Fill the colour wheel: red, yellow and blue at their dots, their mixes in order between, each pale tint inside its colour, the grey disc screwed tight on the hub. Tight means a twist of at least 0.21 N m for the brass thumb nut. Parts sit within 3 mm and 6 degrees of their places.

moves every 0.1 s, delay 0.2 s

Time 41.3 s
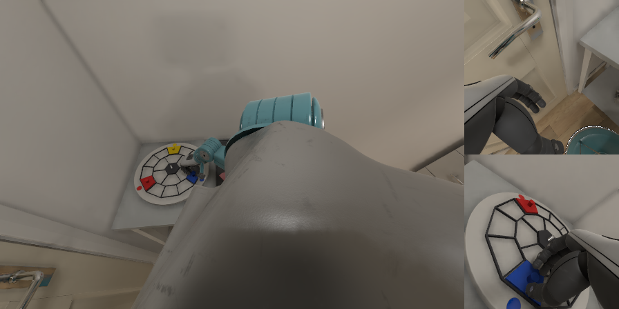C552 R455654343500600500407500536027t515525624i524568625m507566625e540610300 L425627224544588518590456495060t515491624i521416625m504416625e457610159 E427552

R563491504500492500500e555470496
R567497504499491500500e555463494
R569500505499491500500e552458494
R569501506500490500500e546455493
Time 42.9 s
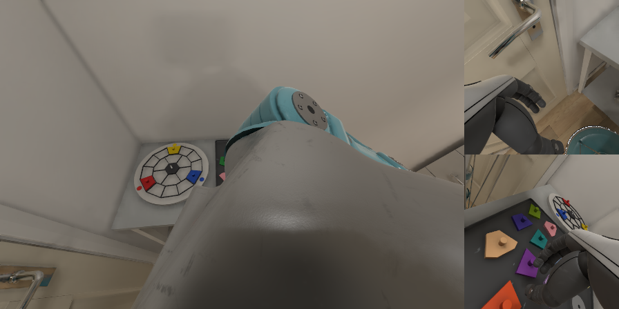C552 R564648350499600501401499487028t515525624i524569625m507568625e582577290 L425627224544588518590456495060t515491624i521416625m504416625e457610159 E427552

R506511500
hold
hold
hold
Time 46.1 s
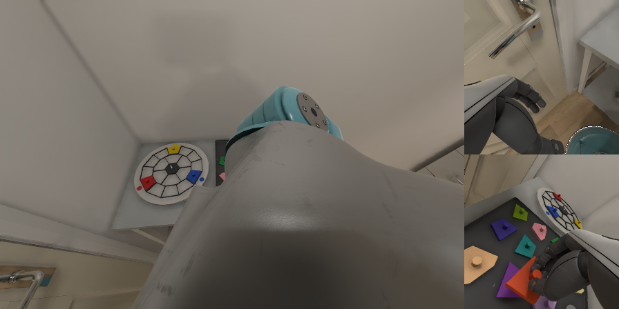C552 R544644350501600500400501502003t515535624i524556625m506550624e578583286 L425627224544588517590456495060t515491624i521416625m504416625e457610159 E427552

R431500499500517501500e475527496
R431500500500517501500t501510497i498493497e476525501
R431499500501517501500e484515513
R431500499500516500500e488510523
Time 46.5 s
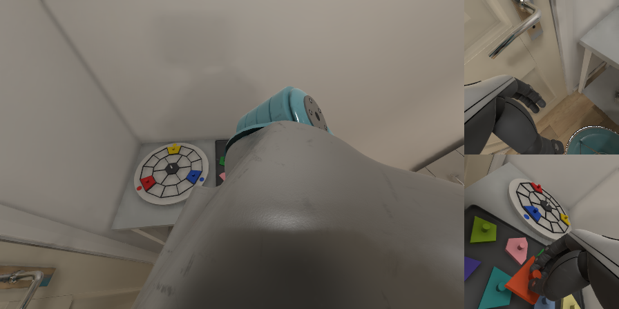C552 R515645350501600500403501526003t515535624i524556625m507549625e570593283 L425627224544588517590456495060t515491624i521416625m504416625e457610159 E427552

R431500498500516501500e483513530
R431500499500517501500e471520529
R431500499500517501500e458525525
R432499499500516500500e445527517
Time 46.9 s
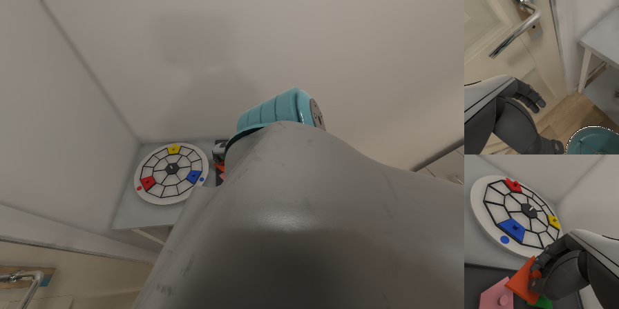C552 R485645350501600500412501548003t515535624i524556625m507549625e562599292 L425627224544588517590456495060t515491624i521416625m504416625e457610159 E427552

R432500499501516500500e439524515
R431500499501517500500e435519512
R431500500500517500500e434512513
R431499499500516501500e434505515
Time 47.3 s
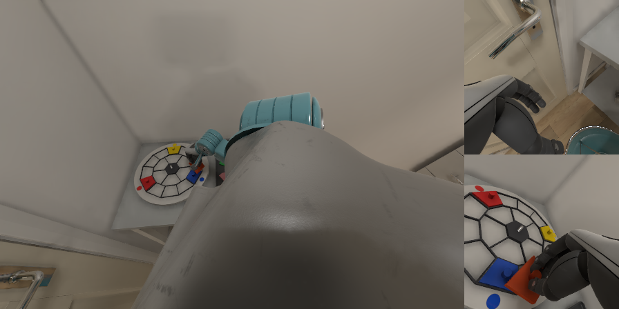C552 R456645350501600500426500568003t515535624i524556625m507549625e541610300 L425627224544588517590456495060t515491624i521416625m504416625e457610159 E427552

R432499499500516501500e435498516
R432500499501516500500e433492514
R432500499501515500500e432484513
R433502498500514501500e435478513
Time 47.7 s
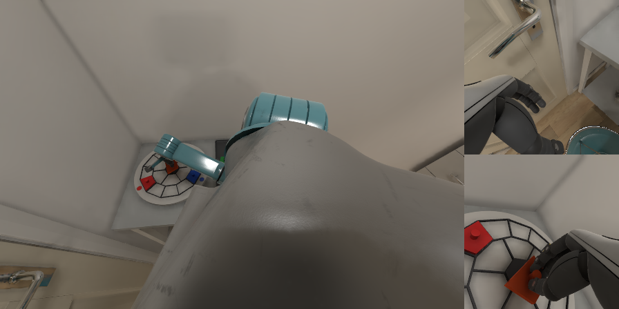C552 R427645349500600499445501583003t515535624i524556625m507549625e512613307 L425627224544588517590456495060t515491624i521416625m504416625e457610159 E427552

R441509499500510501500e445474514
R454518500500506501500e456475510
R473523500e475483506
R489524499e490492505
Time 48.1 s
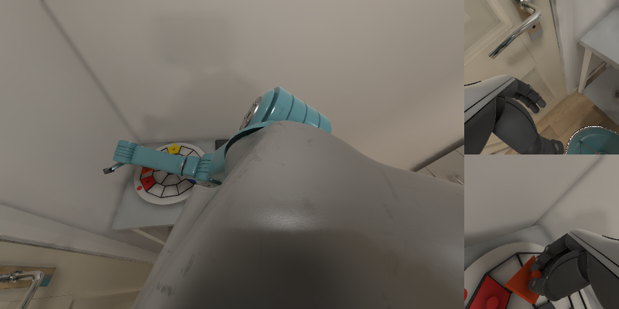C552 R401647349501600501460500592003t515535624i524556625m507549625e485604313 L425627224544588517590456495060t515491624i521416625m504416625e457610159 E427552

R499516499e499498504
hold
Rt502510497i498493498m499497498
R500501500
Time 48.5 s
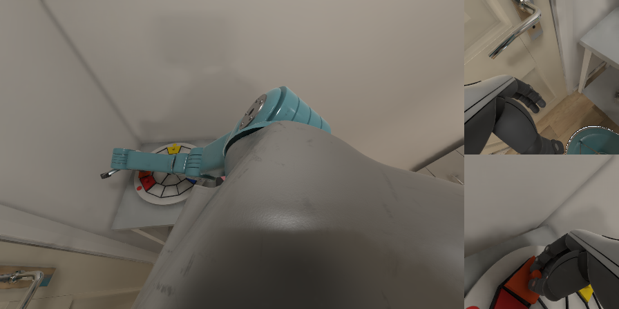C552 R396655349500600500461500592003t515535624i524556625m507549625e478599315 L425627224544588518590456495060t515491624i521416625m504416625e457610159 E427552

hold
hold
R501503501500502500500
R502507502500504500500
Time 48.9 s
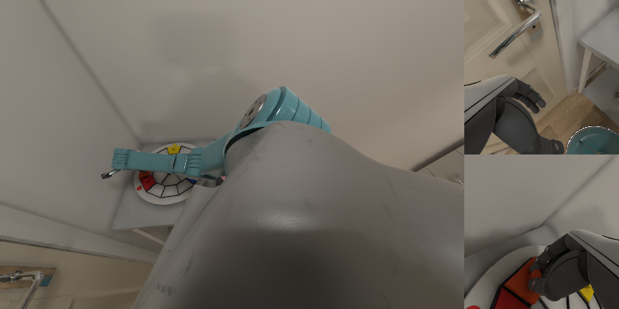C552 R396655349500600500461500592002t515535624i524556625m506549624e478599315 L425627224544588518590456495060t515491624i521416625m504416625e457610159 E427552

R501508502
R500506501m500499499
R499505500
R500505500
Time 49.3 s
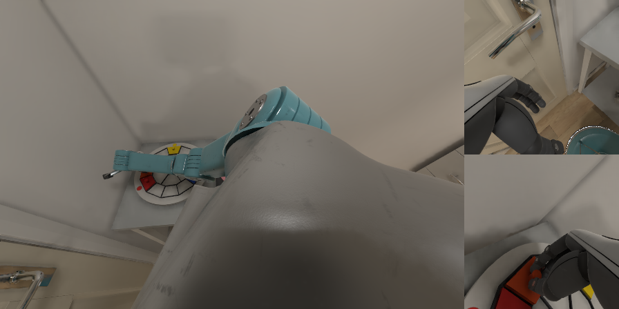C552 R396658350500600500465500594002t515535624i524556625m506549624e477599314 L425627224544588518590456495060t515491624i521416625m504416625e457610159 E427552

R500504500
Ri499494498m500498500
hold
hold
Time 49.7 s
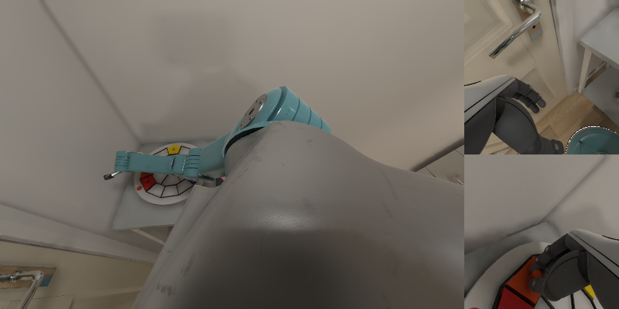C552 R396659350500600500464500593003t515535624i524556625m506549624e477599314 L425627224544588518590456495060t515491624i521416625m504416625e457610160 E427552

R500500500500500500500
hold
Ri498493497m500499499
hold
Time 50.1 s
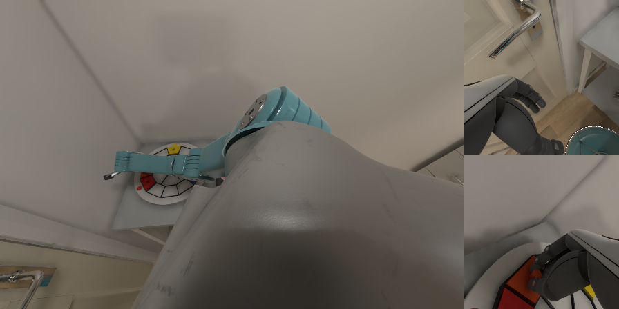C552 R396659350499600500465499593002t515535624i524556626m506549625e477599314 L425627224544588518590456495060t515491624i521416625m504416625e457610159 E427552

R500500500
hold
hold
hold
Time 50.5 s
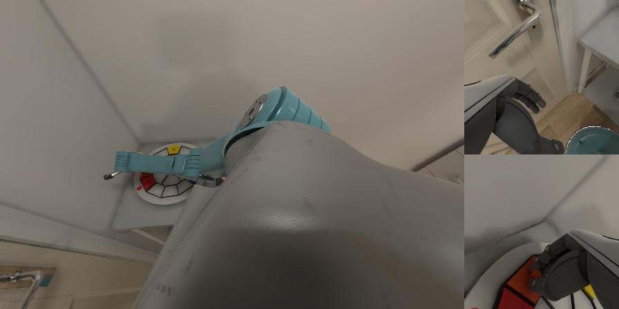C552 R396659350499600500464500593002t515535624i524556625m506549624e477599314 L425627224544588518590456495060t515491624i521416625m504416625e457610159 E427552

Rt501507498i499494498
Rt500502500i500498500m500499500
Rt500499500i500501500m500501500
Rt500498500i500502500m500502500
Rt500498500i499502500m500503500
Rt500497500i500502500m500503500
Rt500497500i500503500m500503500
hold
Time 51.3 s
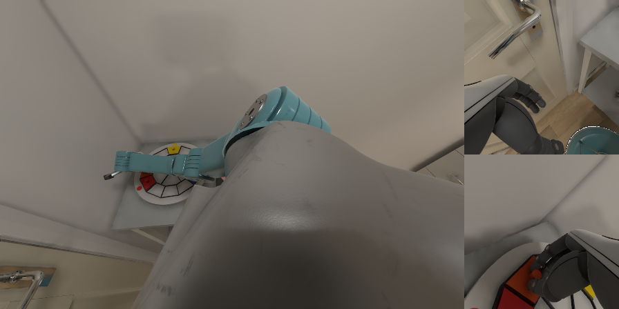C552 R396659350500600500465500593008t514533624i524559626m506552625e477599314 L425627224544588518590456495060t515491624i521416625m504416625e457610159 E427552

Rt500499500i500501500
Rt500502500
R500497500t501500500i500502500m500504500
R502487500t501495500i500507500m500514500
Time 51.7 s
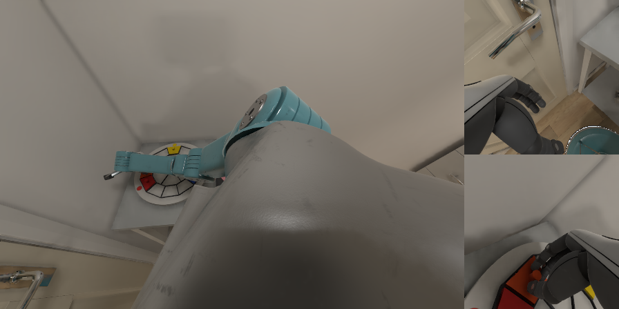C552 R396659350500600500465500593011t514531624i524561626m506554625e477599314 L425627224544588518590456495060t515491624i521416625m504416625e457610159 E427552

R508478499500501499500
R525475497500502499500t500495500m500510501
R544478496500504500500
R559487495500509500500
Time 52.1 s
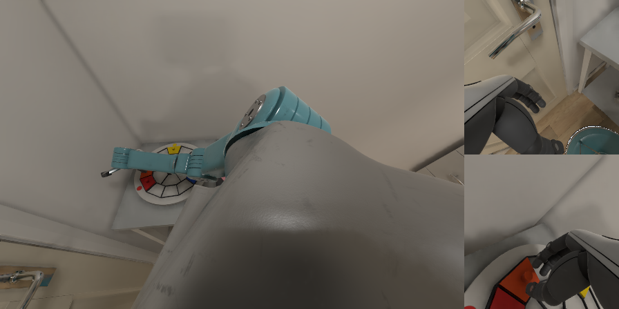C552 R399652349500600500465500594024t515527624i524567626m506566625e479600315 L425627224544588518590456495060t515491624i521416625m504416625e457610159 E427552

R566496494499513499500
R568500493499516499500e552514496
R569501493500517499500
R569501494500518499500
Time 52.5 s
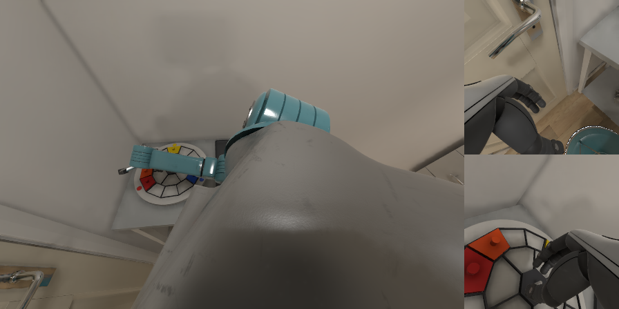C552 R423647347499600500479500598027t515526624i524568626m506568625e499608315 L425627224544588518590456495060t515491624i521416625m504416625e457610159 E427552

R569501494500518499500
R569501493500518499500e550501486
R569501493500518499500e550497484
R569500494500519499500e550494481
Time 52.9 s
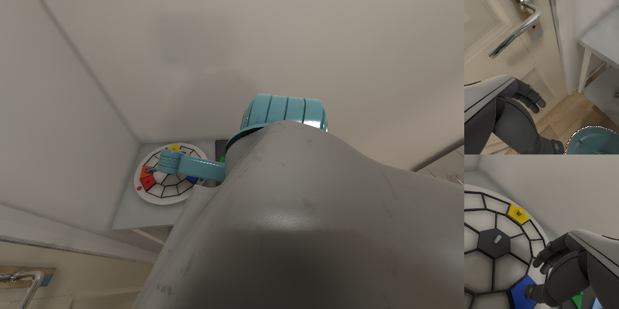C552 R452647344499600500504500600027t515526624i524568626m506568625e521611311 L425627224544588518590456495060t515491624i521416625m504416625e457610159 E427552

R569501494500519499500e550490478
R569501493500518499500e549486475
R569501493500518499500e548482472
R569501494500518499500e546478470
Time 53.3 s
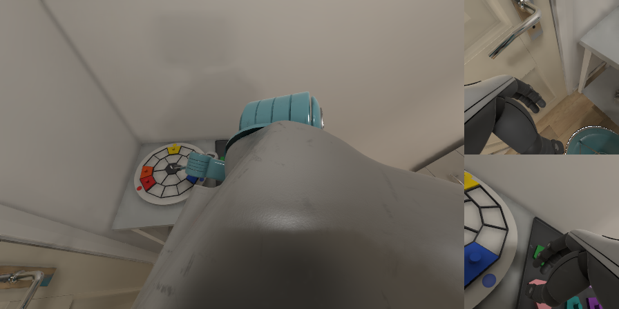C552 R481647341499600500529500596027t515526624i524568626m506568625e542609303 L425627224544588518590456495060t515491624i521416625m504416625e457610159 E427552

R569500494500518499500e547471478
R569500493500518499500e547464484
R568500493501518499500e545457488
R568501493500518499500e538457481
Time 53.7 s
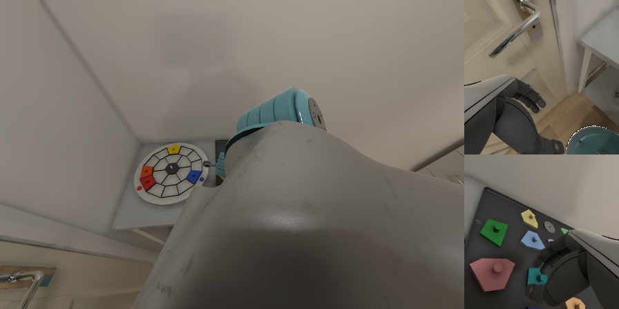C552 R510647338499600500553501585027t515526624i524568626m506568625e563599292 L425627224544588518590456495060t515491624i521416625m504416625e457610159 E427552

R568500493500518499500e530459472
R568500493500518500500e523461467
R567500494500517500500e515465463
R568500494500517499500e501479451
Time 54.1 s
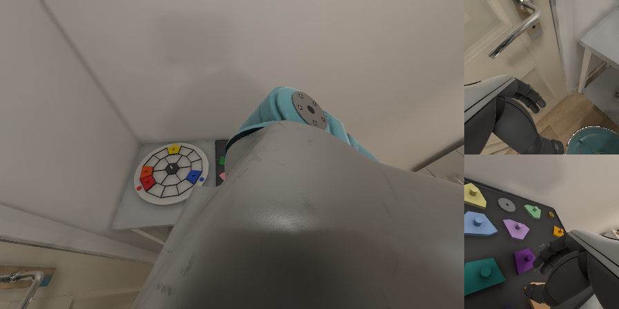C552 R538647335500600500573500568027t515526624i524568626m506568625e579581283 L425627224544588518590456495060t515491624i521416625m504416625e457610159 E427552

R568499493500517499500e490491447
R568500492500517499500e487496456
R567501493501516499500e489497470
R564504494501513500500e492498481
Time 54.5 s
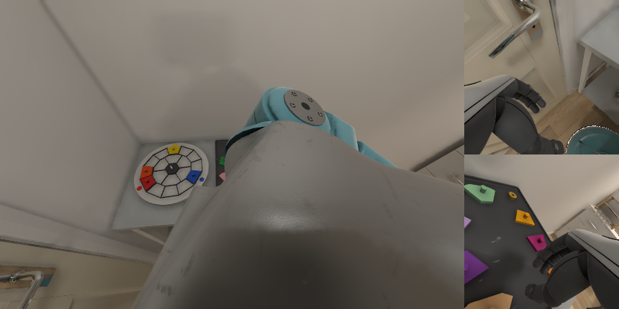C552 R571647332500600499589500545027t515526624i524568626m506568625e580570261 L425627224544588518590456495060t515491624i521416625m504416625e457610160 E427552

R556508494500509500500e496498488
R540514495e500499499
R523519498e502502506
R509514499e502501505
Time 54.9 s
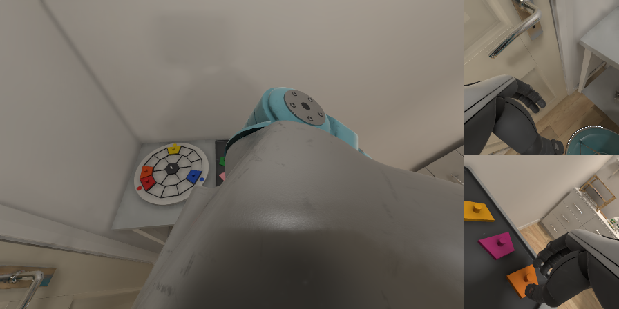C552 R593650329499600500595501532027t515526624i524568626m506568625e578570255 L425627224544588518590456495060t515491624i521416625m504416625e457610159 E427552

R502505500
R500500500500501499500
hold
hold
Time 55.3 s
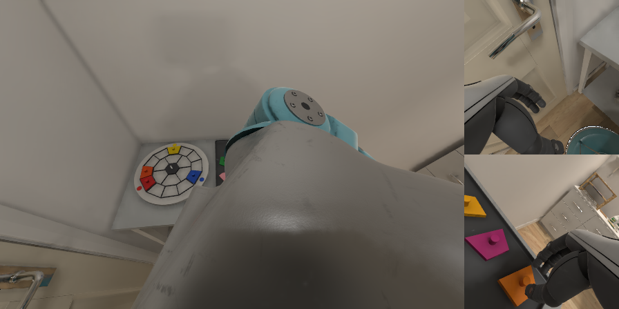C552 R597654329500600500595500532027t515526624i524568626m506568625e579570257 L425627224544588518590456495060t515491624i521416625m504416625e457610159 E427552

R499509500e501502504
R499518500t500502501i500496500m500497500e503503509
R500520501t500505501i500495500m500495500e504503512
R500517501t500505500i500494500m500495500e505500512
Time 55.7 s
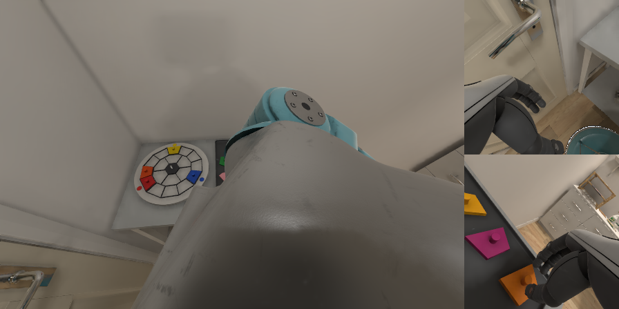C552 R596657329500600500595500531027t515526624i524568626m506568626e579570258 L425627224544588518590456495060t515491624i521416625m504416625e457610159 E427552

R500510500t500506500i499494500m500495500e503499507
Rt500506500i499494500m500495500e501499502
Rt500505500i500494500m500495500
Rt500506500i500494500m500494500
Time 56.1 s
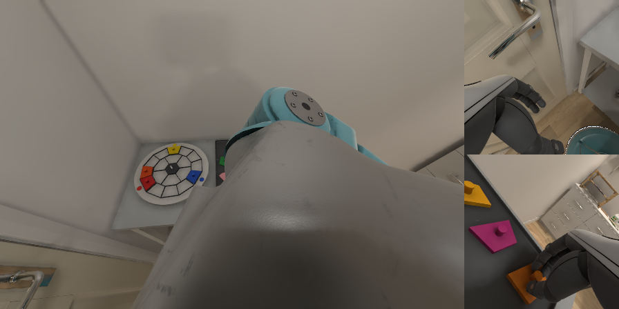C552 R596663329500600500595500531015t515531625i524561626m506562626e580571262 L425627224544588518590456495060t515491624i521416625m504416625e457610159 E427552

Rt500506500i500493500m500494500
Rt500502499i500497499m500499499
Rt500506498i499497498m500498498
Rt501510496i499497497m500497497
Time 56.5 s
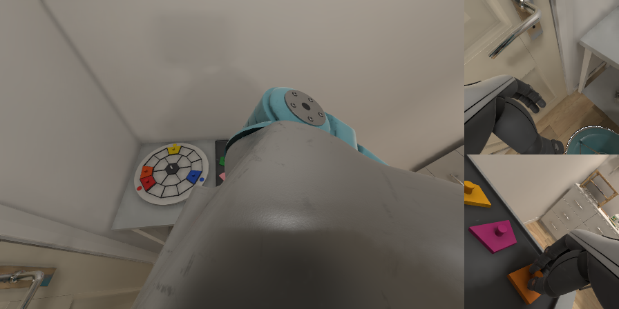C552 R596663329500600500595500531006t515535626i524555627m506557626e580571263 L425627224544588517590456495060t515491624i521416625m504416625e457610159 E427552

Rt501512496i499496498m500495498
R500498500i499495498m500495498
R500490500e498498492
R499479500m500494497e496497485
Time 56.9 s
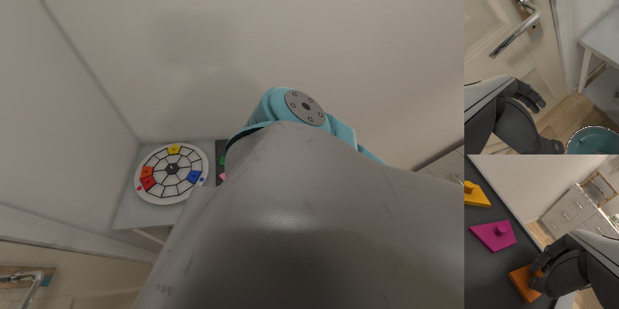C552 R596663329500600500595500531004t515537624i524555625m506558625e580571263 L425627224544588518590456495060t515491624i521416625m504416625e457610159 E427552

R491467502501499500500e493498482
R481461505500498500500e494497484
R463468511500495500500e499499498
R446481516500492500500e506502515
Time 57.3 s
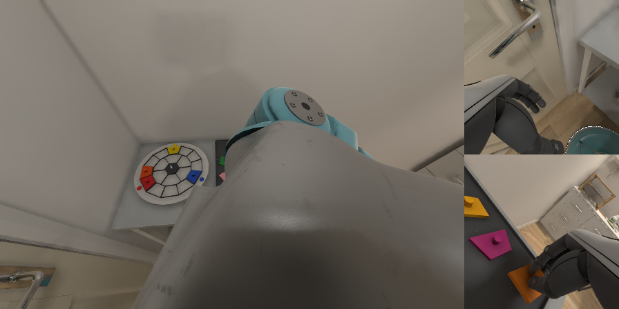C552 R594652330500600500595500532004t515537624i524555625m506557625e579570258 L425627224544588518590456495060t515491624i521416625m504416625e457610159 E427552

R436492520500488500500e512503531
R434497521499486500500e513506543
R434500521499486501500e506515546
R434501521500485501500e496526543
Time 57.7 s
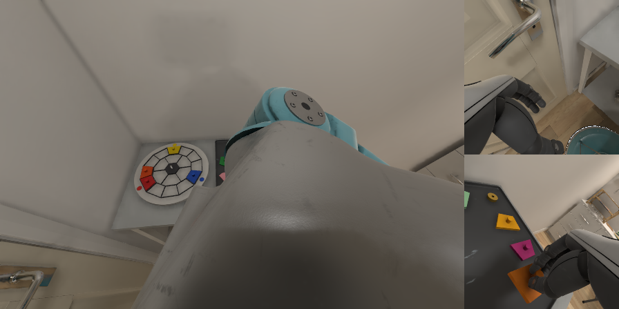C552 R568644338501600500588499547004t516537624i524555625m506557625e582571267 L425627224544588518590456495060t515491624i521416625m504416625e457610159 E427552

R434500520500485500500e488532542
R434500520500485500500e482533544
R434500520500485501500e475535541
R434500518499485501500e468535539
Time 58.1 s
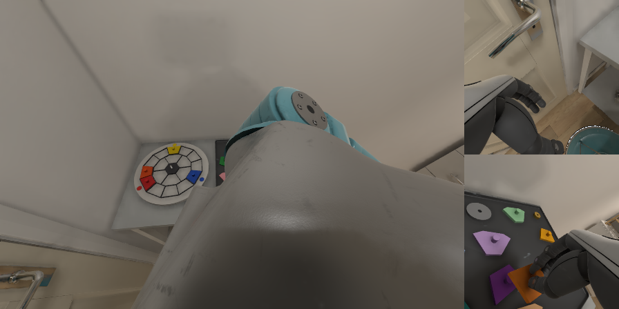C552 R543644345501600500578499563004t516537624i524555625m506557625e580580281 L425627224544588518590456495060t515491624i521416625m504416625e457610159 E427552

R433500516499485501500e464531540
R433500516500485500500e461526541
R433500515500485500500e458522539
R433500513500485501500e455519536
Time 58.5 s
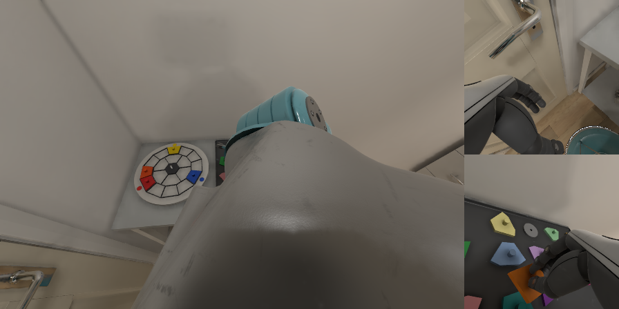C552 R512645354500600500560500580004t516537624i524555625m506557625e563597303 L425627224544588518590456495060t515491624i521416625m504416625e457610159 E427552

R433500511500485501500e453515532
R432500509500485501500e451512529
R432499508500485501500e449508525
R432500507500485501500
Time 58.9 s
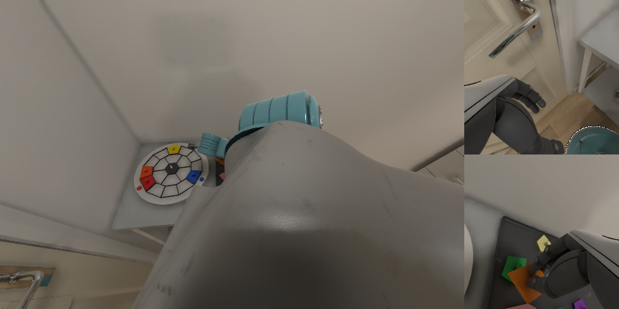C552 R487645359500600500544500590004t516537624i524555625m506557625e548603314 L425627224544588517590456495060t515491624i521416625m504416625e457610159 E427552

R432500506500485501500
R431500504500485501500
R431500503500485501500
R431500502500485501500e447494507
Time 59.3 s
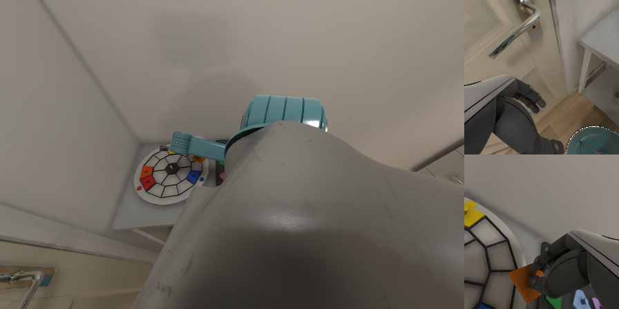C552 R458645362501600500523500597004t516537624i524555625m506557625e526606323 L425627224544588517590456495060t515491624i521416625m504416625e457610159 E427552

R431500501499485501500e447490505
R431500501499485501500
R431501501500486501500
R433504502500488501500
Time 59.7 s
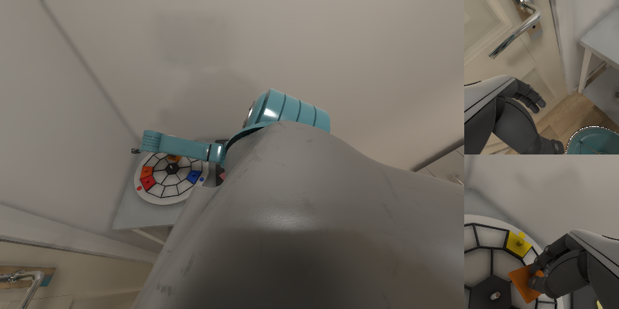C552 R429644363501600500502500600004t516537624i524555625m506557625e503603326 L425627224544588517590456495060t515491624i521416625m504416625e457610159 E427552

R441511502500491502500
R452519502500495502500
R472524500
R488524498500499501500
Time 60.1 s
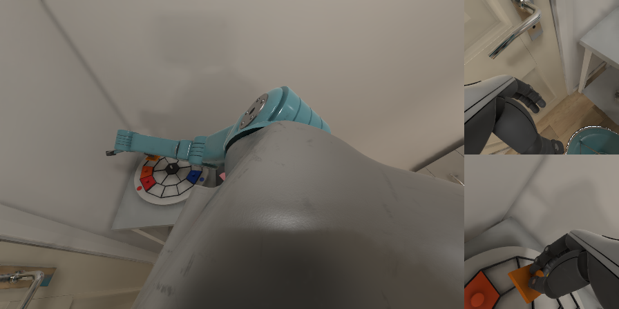C552 R403647365501600500487500599004t516537624i524555625m506557625e480595323 L425627224544588517590456495060t515491624i521416625m504416625e457610159 E427552

R498517498
hold
hold
hold
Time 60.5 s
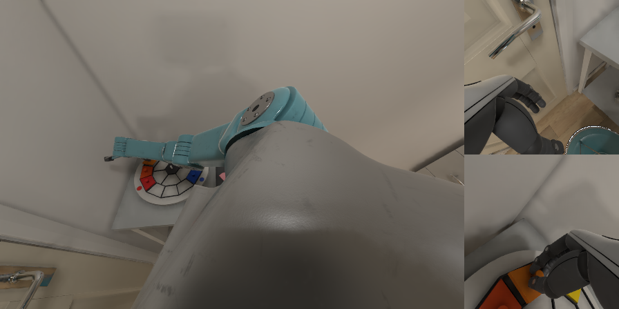C552 R397655365500600500486500599004t516537624i524555625m506557625e470590320 L425627224544588517590456495060t515491624i521416625m504416625e457610159 E427552

R499504499500497500500
R499508498500494500500
R500509499
R500507500
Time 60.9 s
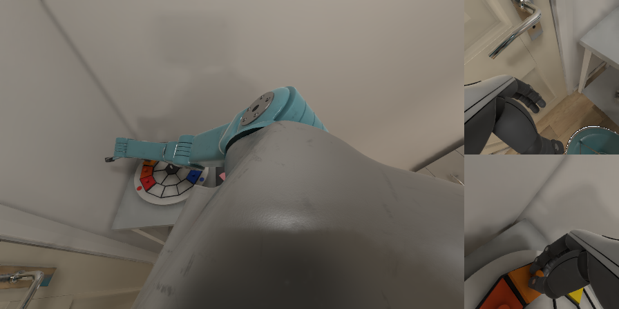C552 R397656364500600500482500598004t516537624i524555625m506557625e471591320 L425627224544588518590456495060t515491624i521416625m504416625e457610159 E427552

R500506500
R500505499
hold
R500502500
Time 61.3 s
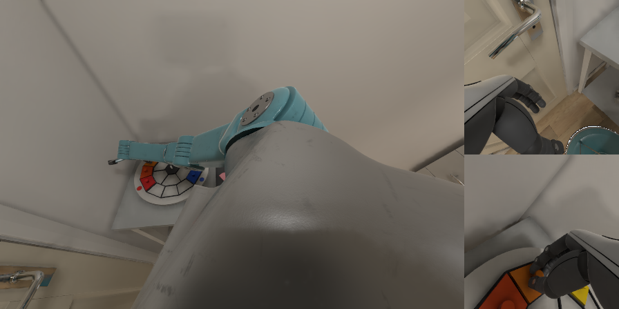C552 R397659364500600500481500598004t516537624i524555625m506558625e470591319 L425627224544588518590456495060t515491624i521416625m504416625e457610159 E427552

hold
hold
R500500500
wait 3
Rt501508497i499497499
Rt500503499i499499500m500498499
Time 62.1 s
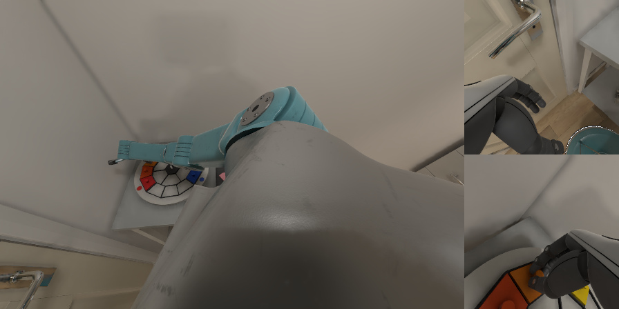C552 R397659364500600500481500598004t516537624i524555625m506558625e470591319 L425627224544588518590456495060t515491624i521416625m504416625e457610159 E427552

Rt500499500i500501500m500501500
Rt500499500i500501500
Rt500498500i500502500m500502500
Rt500498500i500502500m500502500
Rt500497500i500503500m500503500
Rt500497500i500503500
Rt500497500i500502500m500501500
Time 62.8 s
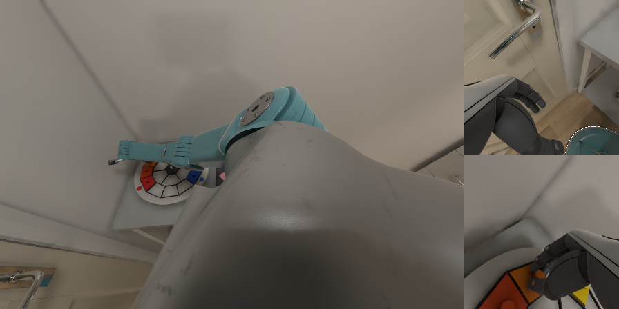C552 R397659364500600500481500598009t515535624i524557625m506560625e470591319 L425627224544588518590456495060t515491624i521416625m504416625e457610159 E427552

hold
Rt500497500i500501500m500501500
R501491500t500491500i500508500m500506500
R504479500t500490500
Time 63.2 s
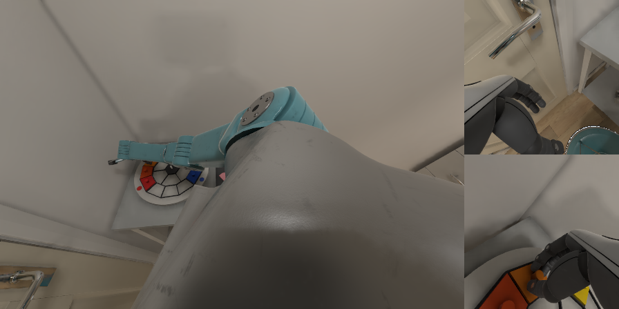C552 R397659364500600500481500598014t515532624i524560625m506562625e470591319 L425627224544588518590456495060t515491624i521416625m504416625e457610159 E427552

R519474505t500495500m500505500
R537476510
R553484516t500502500
R561493520499501500500i499501500
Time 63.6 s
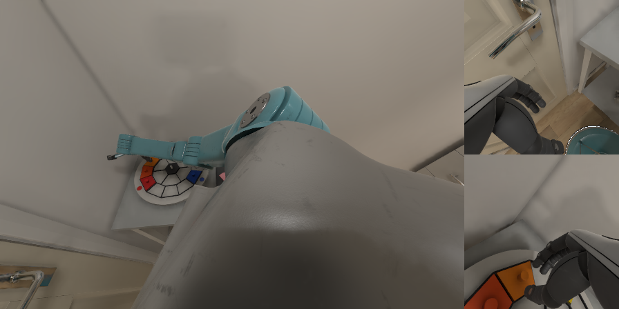C552 R403651366500600501481499598029t515524624i524567625m506568625e476594322 L425627224544588518590456495060t515491624i521416625m504416625e457610159 E427552

R564499522
R565500523500501499500e561501519
R565500524500502499500
R565500523
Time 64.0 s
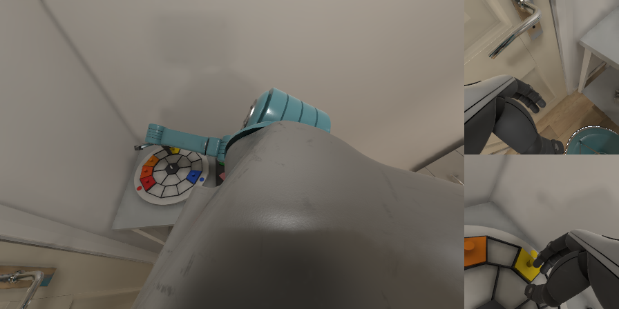C552 R428648374499600500482500598028t515525624i524568625m506568625e501600330 L425627224544588518590456495060t515491624i521416625m504416625e457610159 E427552

R565500521500502500500
R565500520
R566500518500502499500
R566500516
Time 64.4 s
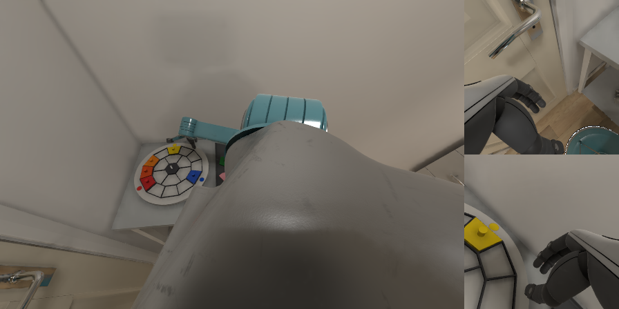C552 R455647383499600500484500599028t515525624i523568625m506568625e527598335 L425627224544588518590456495060t515491624i521416625m504416625e457610159 E427552

R567501513500502499500
R567501510e550478486
R568501506500502500500
R568500504
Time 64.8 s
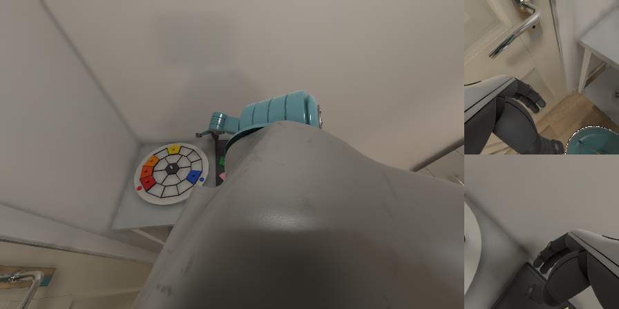C552 R483647389500600500486500599028t515525624i523568625m506568625e550590333 L425627224544588518590456495060t515491624i521416625m504416625e457610159 E427552

R569501500500502499500
R569500498500502499500
R568500495500502500500e528492459
R568500492500502500500e519504450
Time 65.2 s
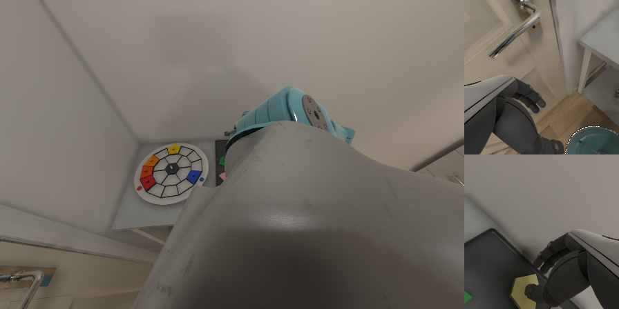C552 R512647390500600500488500599028t515525624i523568625m506568625e569581322 L425627224544588518590456495060t515491624i521416625m504416625e457610159 E427552

R568501489e512509448
R567501488500502499500e507508453
R567501487e503507458
R567501486500501500500e506496467
